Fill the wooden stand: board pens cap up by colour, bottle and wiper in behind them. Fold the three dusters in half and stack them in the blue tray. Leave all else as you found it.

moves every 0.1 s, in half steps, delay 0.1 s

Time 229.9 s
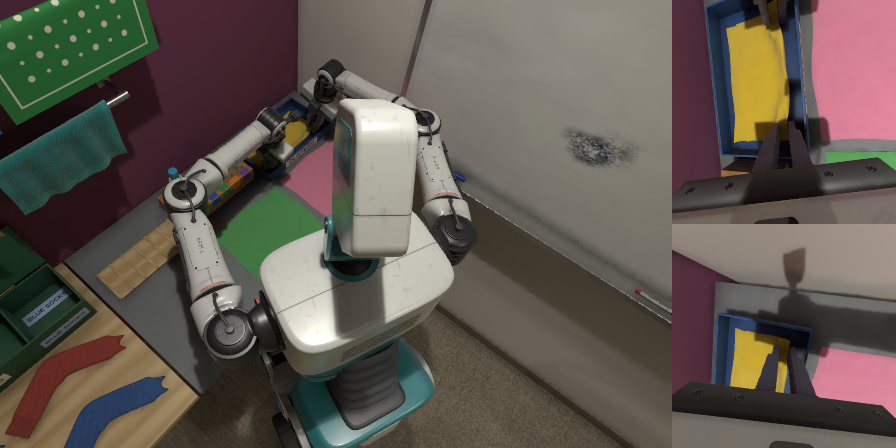C558 R504757503483597519576525440017e572690440 L473757464493594532578525443016e439690379

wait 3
R501496497501500502500 L500494500
R501492497 L502490499
R502486499503500501500 L502484499
R502482499503500501500 L502482499501500502500
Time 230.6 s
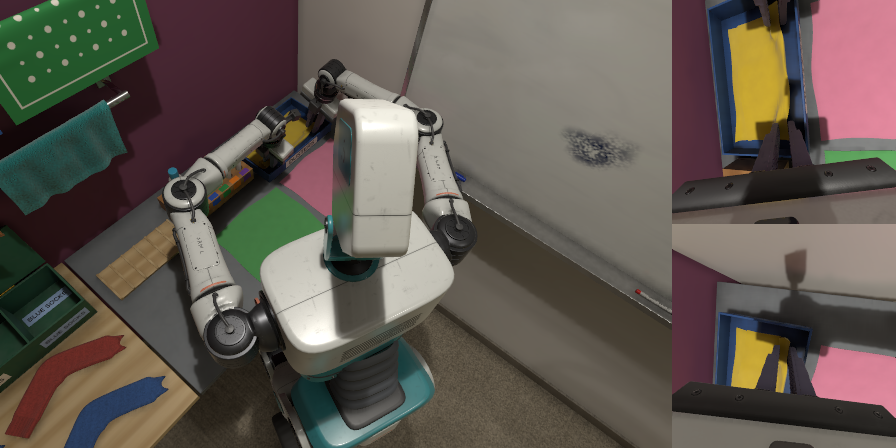C558 R504756502483596520576526440017e573689440 L474756464493594532578525443016e439689379

R502478499502500503500 L500478500
R498474501502500503500 L498474501502498503500
R493474504505500504500 L493474504505498504500
R490478507508500504500 L490478507508498504500
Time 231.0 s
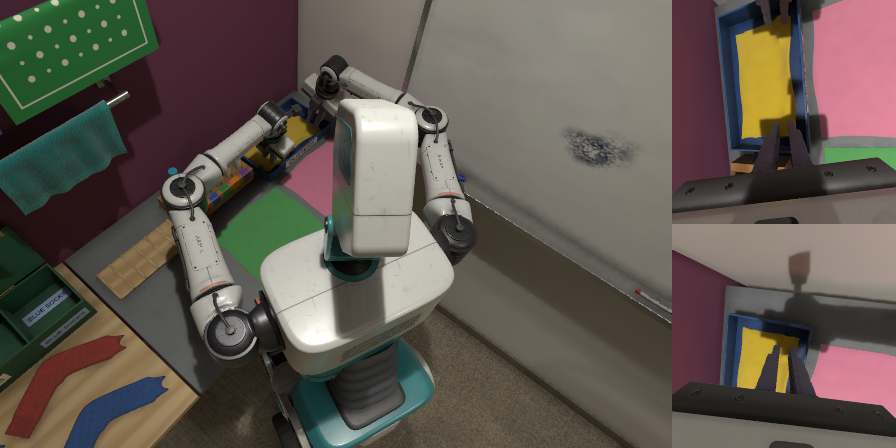C558 R504751502481596522575529441017e575687440 L473751464491594534578528444016e439686379

R488482511508500504500 L486482512508498504500
R486486512508500504500 L486486512506498506500
R488488511507500503500 L488490511506498506500
R491490508505500504500 L491490508505500504500
